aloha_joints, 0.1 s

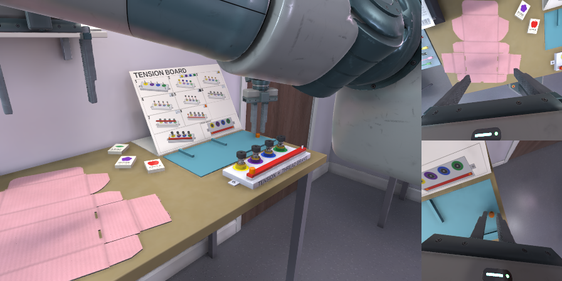R joints 80 42 -89 97 -98 85 -105, 625 -246 31, 0 0 -100, -34 -94 0, 27. L joints 138 74 -123 113 106 -98 36, 471 473 271, 0 0 -100, 0 -100 0, 128. Torso joints 673. Base. Camera -106 539 380, 75 -56 -35, -60 -80 0
[2.401, 1.294, -2.145, 1.971, 1.852, -1.702, 0.633, 1.00, 1.397, 0.737, -1.557, 1.695, -1.713, 1.484, -1.834, 0.21, 0.673, 0.000, 0.000, 0.000]

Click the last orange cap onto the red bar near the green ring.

[2.401, 1.294, -2.145, 1.971, 1.852, -1.702, 0.633, 1.00, 1.378, 0.733, -1.564, 1.688, -1.730, 1.466, -1.834, 0.21, 0.673, 0.000, 0.000, 0.000]
